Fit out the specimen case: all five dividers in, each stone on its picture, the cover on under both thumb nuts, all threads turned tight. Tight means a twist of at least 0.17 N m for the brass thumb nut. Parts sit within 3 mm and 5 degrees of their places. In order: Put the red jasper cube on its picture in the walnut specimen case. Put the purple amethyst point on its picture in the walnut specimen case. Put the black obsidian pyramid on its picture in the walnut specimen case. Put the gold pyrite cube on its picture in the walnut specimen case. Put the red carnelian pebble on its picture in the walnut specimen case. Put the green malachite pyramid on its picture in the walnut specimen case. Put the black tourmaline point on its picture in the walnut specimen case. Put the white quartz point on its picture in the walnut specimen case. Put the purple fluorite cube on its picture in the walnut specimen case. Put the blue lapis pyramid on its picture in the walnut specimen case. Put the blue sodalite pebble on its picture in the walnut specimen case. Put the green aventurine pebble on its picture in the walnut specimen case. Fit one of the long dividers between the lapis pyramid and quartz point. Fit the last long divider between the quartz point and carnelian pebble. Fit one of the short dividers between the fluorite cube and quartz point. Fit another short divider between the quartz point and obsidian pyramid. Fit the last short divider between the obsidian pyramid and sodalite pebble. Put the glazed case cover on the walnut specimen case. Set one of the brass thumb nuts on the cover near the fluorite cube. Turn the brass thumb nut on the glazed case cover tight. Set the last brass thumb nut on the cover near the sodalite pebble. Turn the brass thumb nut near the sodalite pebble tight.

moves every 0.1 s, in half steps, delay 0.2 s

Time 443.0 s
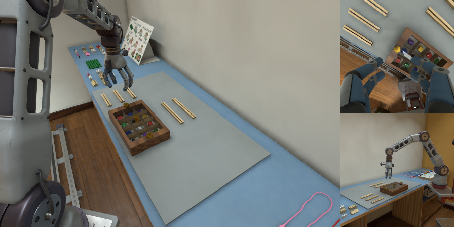C539 R442609439500600500592500462062t518461646i518539646m482538646r482461646e433508354

done
